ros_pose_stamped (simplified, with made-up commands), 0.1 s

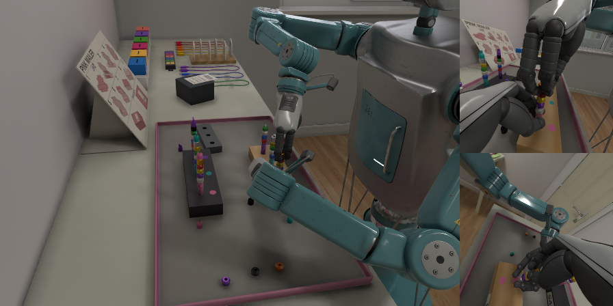R 435 80 135, 0 -1 -100, 52 85 -1, 3, tips 15 38 123, 22 51 123, 6 60 126. L 439 82 64, -64 -37 -67, -49 87 0, 6, tips 14 -38 123, 24 -57 126, 6 -61 126. Base. Camera 686 693 547, -17 -83 -54, -98 18 3
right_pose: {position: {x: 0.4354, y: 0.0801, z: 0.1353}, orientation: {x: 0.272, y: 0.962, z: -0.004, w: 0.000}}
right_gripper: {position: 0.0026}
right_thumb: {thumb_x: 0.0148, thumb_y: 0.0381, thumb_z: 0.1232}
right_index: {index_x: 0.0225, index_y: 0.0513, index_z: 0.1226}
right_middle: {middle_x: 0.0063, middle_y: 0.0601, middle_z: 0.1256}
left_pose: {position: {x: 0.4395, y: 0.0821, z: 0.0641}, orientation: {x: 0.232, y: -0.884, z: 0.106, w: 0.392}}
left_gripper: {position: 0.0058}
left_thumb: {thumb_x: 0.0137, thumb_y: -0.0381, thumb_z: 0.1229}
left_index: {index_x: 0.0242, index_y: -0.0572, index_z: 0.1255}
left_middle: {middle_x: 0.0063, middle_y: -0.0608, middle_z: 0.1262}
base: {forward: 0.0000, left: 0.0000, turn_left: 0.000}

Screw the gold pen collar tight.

right_pose: {position: {x: 0.4361, y: 0.0806, z: 0.1353}, orientation: {x: 0.470, y: 0.883, z: -0.002, w: -0.002}}
right_gripper: {position: 0.0000}
right_thumb: {thumb_x: 0.0158, thumb_y: 0.0461, thumb_z: 0.1205}
right_index: {index_x: 0.0224, index_y: 0.0529, index_z: 0.1230}
right_middle: {middle_x: 0.0057, middle_y: 0.0498, middle_z: 0.1210}
left_pose: {position: {x: 0.4394, y: 0.0830, z: 0.0640}, orientation: {x: 0.234, y: -0.883, z: 0.107, w: 0.392}}
left_gripper: {position: 0.0000}
left_thumb: {thumb_x: 0.0187, thumb_y: -0.0552, thumb_z: 0.1164}
left_index: {index_x: 0.0213, index_y: -0.0458, index_z: 0.1205}
left_middle: {middle_x: 0.0054, middle_y: -0.0463, middle_z: 0.1192}
